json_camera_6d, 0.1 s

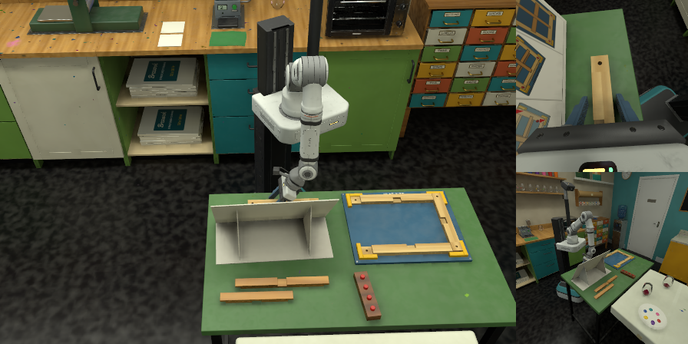R 57 120 1953, -57 60 56, -3 -70 72, 51. Base. Camera 1470, -1 -72 -70
{"arm": {"position": [0.057, 0.120, 1.953], "rotation": [-0.823, -0.388, -0.415, -0.031, -0.698, 0.715], "gripper": 0.051}, "base": [0.000, 0.000, 0.000]}

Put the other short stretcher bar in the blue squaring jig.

{"arm": {"position": [0.057, 0.121, 1.954], "rotation": [-0.823, -0.388, -0.415, -0.031, -0.698, 0.715], "gripper": 0.020}, "base": [0.000, 0.000, 0.000]}
